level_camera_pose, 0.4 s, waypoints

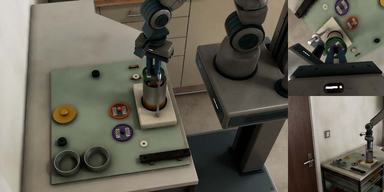R 32 857 838, 0 100 0, -90 0 43, 13. Base. Camera 1059, 0 76 65, 100 0 0
R508714459500600500410500543013 B500500500

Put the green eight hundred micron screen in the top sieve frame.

R509716460500600500410500543000
